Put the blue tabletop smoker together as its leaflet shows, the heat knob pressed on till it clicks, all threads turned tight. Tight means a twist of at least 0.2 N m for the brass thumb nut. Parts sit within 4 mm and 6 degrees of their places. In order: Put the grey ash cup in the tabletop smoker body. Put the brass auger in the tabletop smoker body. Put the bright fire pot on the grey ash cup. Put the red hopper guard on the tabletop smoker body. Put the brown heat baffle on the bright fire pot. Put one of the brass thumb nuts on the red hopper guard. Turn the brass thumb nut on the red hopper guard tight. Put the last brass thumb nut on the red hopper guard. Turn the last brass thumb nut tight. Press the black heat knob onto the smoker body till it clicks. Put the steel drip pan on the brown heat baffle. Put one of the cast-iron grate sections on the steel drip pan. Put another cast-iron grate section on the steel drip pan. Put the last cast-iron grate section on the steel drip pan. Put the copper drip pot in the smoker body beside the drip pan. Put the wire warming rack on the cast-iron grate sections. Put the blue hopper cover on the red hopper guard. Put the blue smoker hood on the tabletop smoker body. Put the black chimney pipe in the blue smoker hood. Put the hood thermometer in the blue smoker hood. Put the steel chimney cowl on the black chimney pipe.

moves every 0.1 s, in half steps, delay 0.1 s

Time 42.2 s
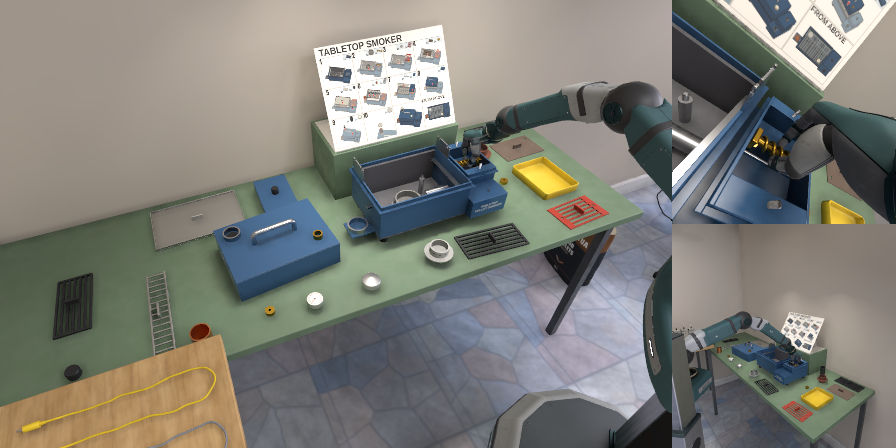C543 R594708541493600499473499596008t515530624i515561625m507545563e636610444

R500498500498500499500
R500500500495498497500
R500504500
R501508502
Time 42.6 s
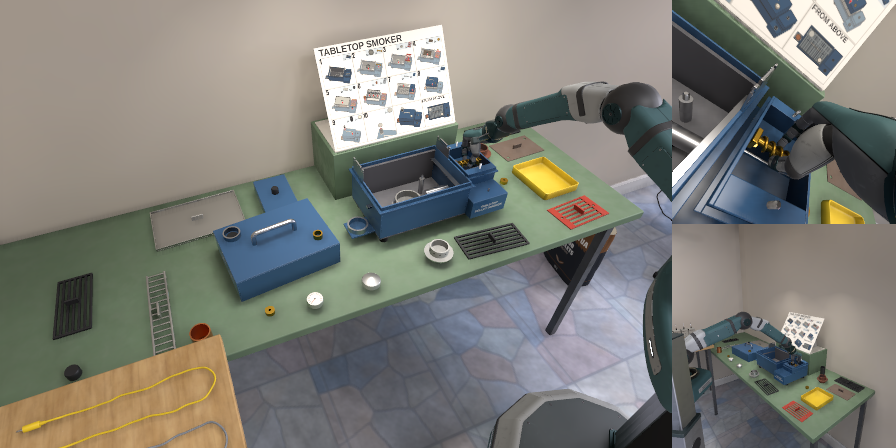C543 R594708541494600497473501596008t515530624i515561625m507545563e636610445

Rt501516495i502487496
hold
hold
R499492498
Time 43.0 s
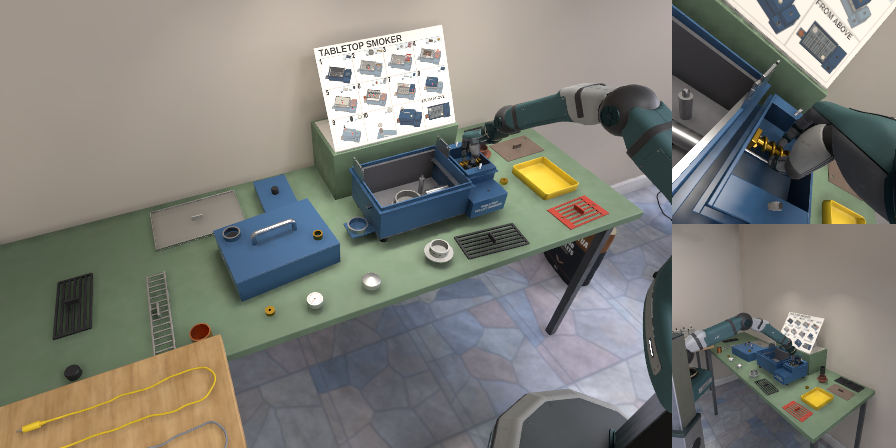C543 R594709541494600496473502596008t515530624i515562625m507545563e636611445

R500488500
R500490500
hold
hold
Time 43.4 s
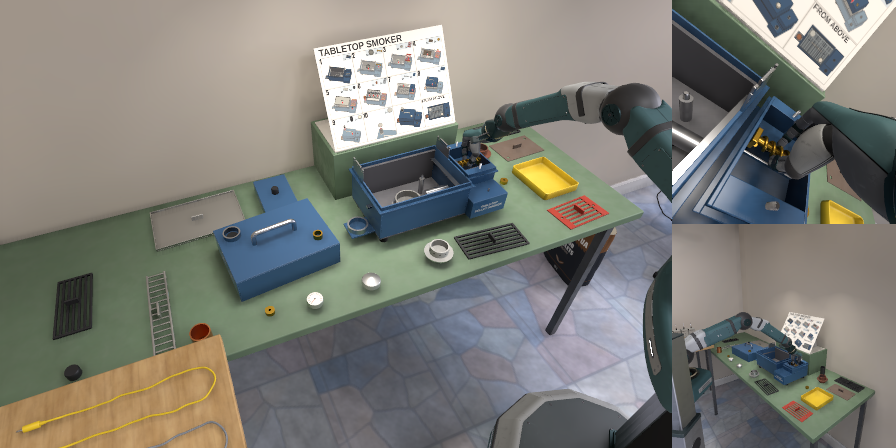C543 R594708541494600497472502596008t515530624i515562625m507545563e636610445

hold
R501498498506498500500
R501500496511498501500
R501504498509498502500
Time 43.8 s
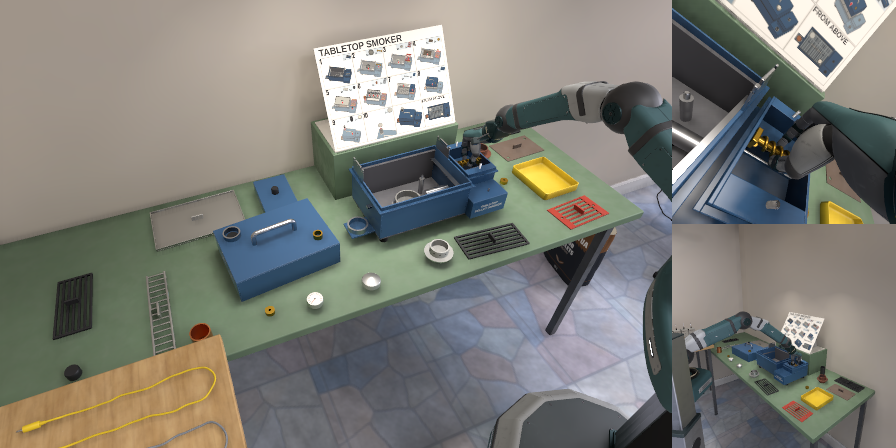C543 R594708541494600499472499596008t515530624i515562625m507545563e636610445

R499508498507500502500
R499508498502500501500
hold
hold
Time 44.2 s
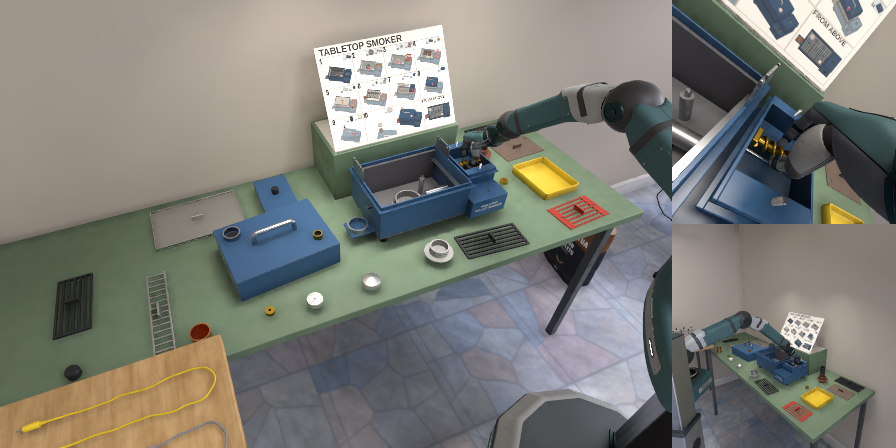C543 R594709540492600503471495596008t515531624i515562625m507545563e636609444

hold
R500500500t500507498i501493498
Rt501500500i500499500
Rt500498500i500502500
Rt500496500i500504500
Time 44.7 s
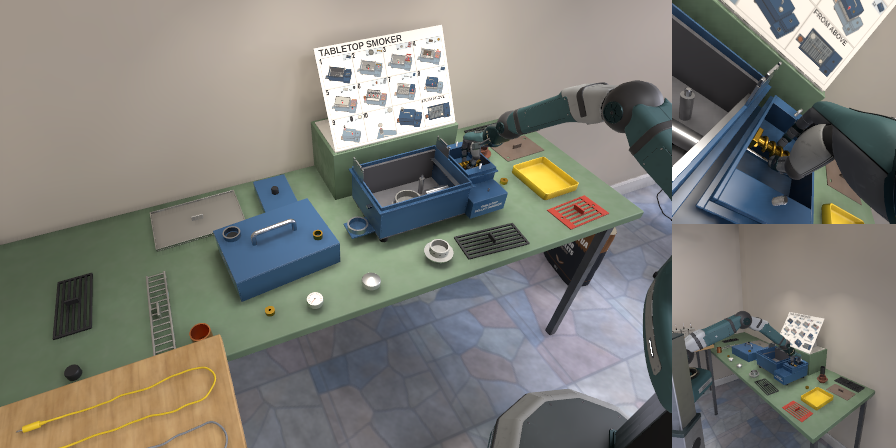C543 R594709540492600503471495596009t515530624i515562625m507545563e636609444

Rt500495500i500505500
Ri500505500m500500502
Rm500499506
Ri500502500
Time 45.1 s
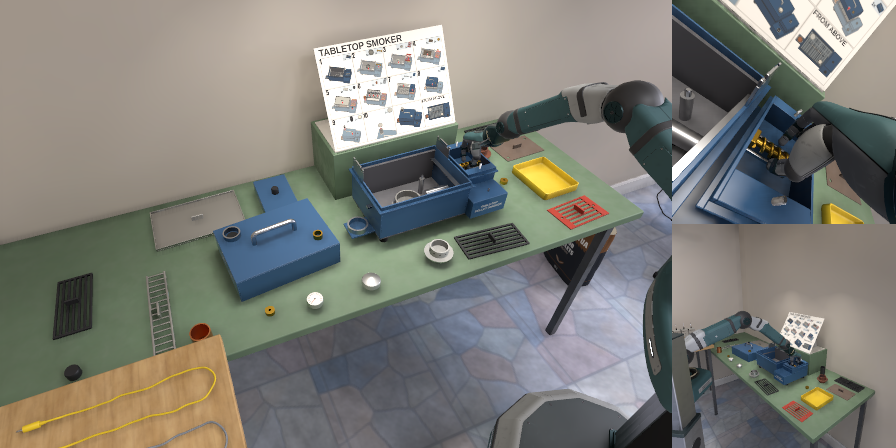C543 R594709540492600503471495596016t515525624i515568625m507545564e636609444

Rm499500506
Rm499500506
Rm500500502
Rm500500502
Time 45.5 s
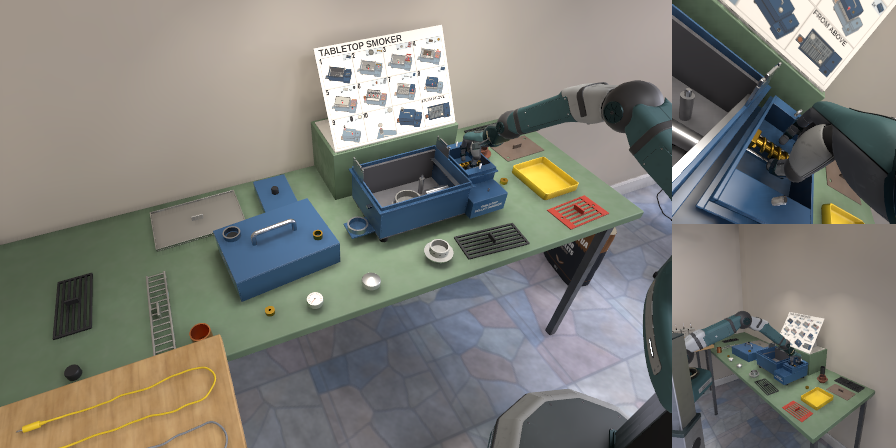C543 R594709540492600503471495596017t515525624i515569625m506544572e636609444

Rm500500502
R500490500
R500472500
R500454500
R500442500
